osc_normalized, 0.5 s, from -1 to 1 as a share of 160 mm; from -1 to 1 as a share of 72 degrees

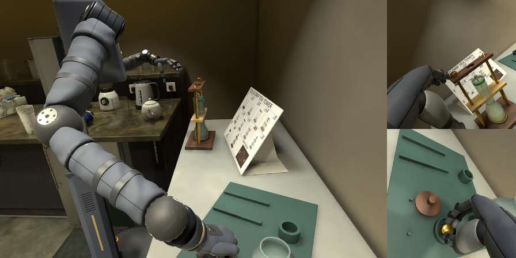R 190 -655 899, -1 0 -100, 100 8 -1, 12, tips 15 34 123, 23 61 125, 7 62 124, -10 41 58, -21 40 53. L 406 255 1191, 20 -52 -83, -53 65 -54, 96, tips 15 12 123, 21 -106 124, 4 -106 125, -13 -107 122, -28 -104 102. Camera 27 -992 1383, 34 86 -37, 92 -39 -7

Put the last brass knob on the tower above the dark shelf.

[0.166, 0.547, 0.377, 0.001, 0.003, 0.378, 1.00, -0.001, 0.007, 0.001, 0.001, -0.015, 0.001, -0.004, -0.013, -0.002, -0.003, 0.005, -0.007, -0.001, 0.002, -0.006, 0.000, -0.001, 0.000, 0.000, 0.000, 0.000, -1.00, 0.000, 0.000, 0.000, 0.000, 0.000, 0.000, 0.000, 0.000, 0.000, 0.000, 0.000, 0.000, 0.000, 0.000, 0.000]
